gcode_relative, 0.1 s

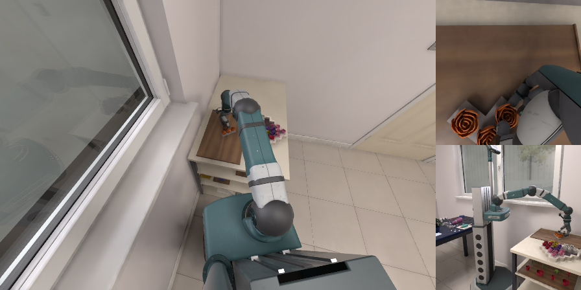R 666 7 31, -57 -19 -80, 76 25 -60, 14, tips 17 26 107, 17 67 108, 6 44 74. Base. Camera 11 162 805, 56 -8 -83, -15 -99 0

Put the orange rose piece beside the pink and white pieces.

G91 G1 X0.2 Y-0.1 Z-0.5 A0.0 B0.0 C0.0 S11.5
M100 (index) 0.6 -0.9 -0.4
